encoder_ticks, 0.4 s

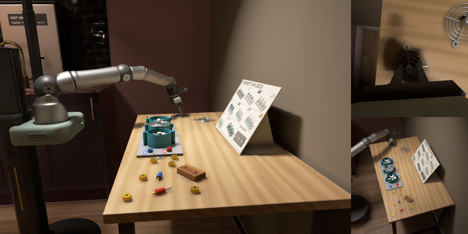R joints -28 78 27 33 -38 58 36, 703 432 20, 29 6 -95, 20 -98 0, 33. Torso joints 532. Camera 559 -1179 374, 7 97 -23, 100 -7 -2
1731,2933,2352,2426,1615,2707,2454,33,532

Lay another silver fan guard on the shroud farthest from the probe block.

1736,2920,2351,2445,1615,2703,2459,0,533
